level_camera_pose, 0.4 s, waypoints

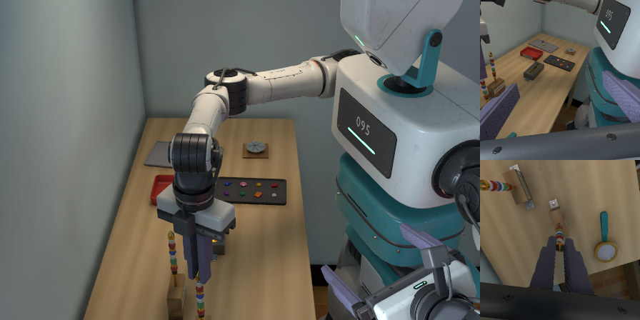R -77 743 750, 0 100 0, 87 0 -50, 13. L 193 600 644, -27 32 91, 89 -29 36, 128. Base. Camera 1780, 0 55 83, 100 1 0
R481686437500600500587500450013 L548650411473532591589471536128 B500500500

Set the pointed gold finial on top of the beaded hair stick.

R481687437500600500587500450000
